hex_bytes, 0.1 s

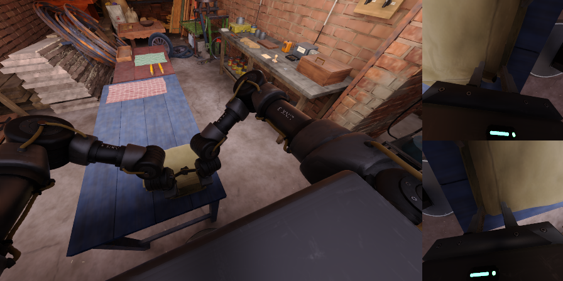R -52 652 289, -19 97 17, -33 -23 91, 36. L -167 651 247, 4 97 24, 33 22 -92, 35. Base. Camera 1506, 0 78 63, 100 0 0

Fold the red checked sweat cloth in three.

8047C57EE800800800AA77FC83A7EE800800800AEE800800800
